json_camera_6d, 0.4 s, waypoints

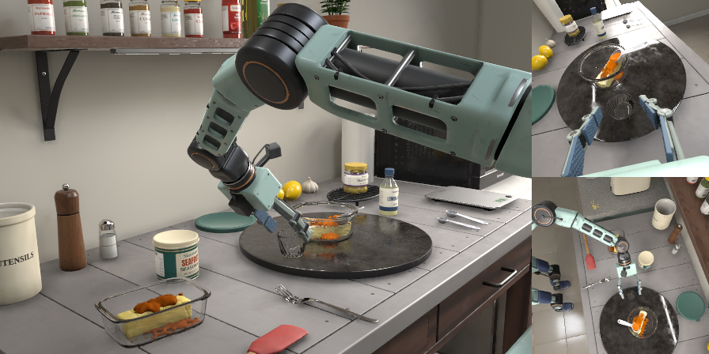R 43 104 1140, 48 57 67, 75 13 -65, 82. Camera 422, -2 -98 -21
{"arm": {"position": [0.043, 0.104, 1.140], "rotation": [0.457, -0.813, 0.361, 0.749, 0.132, -0.650], "gripper": 0.082}}

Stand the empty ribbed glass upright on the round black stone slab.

{"arm": {"position": [0.020, 0.051, 1.102], "rotation": [0.457, -0.813, 0.361, 0.747, 0.130, -0.652], "gripper": 0.082}}
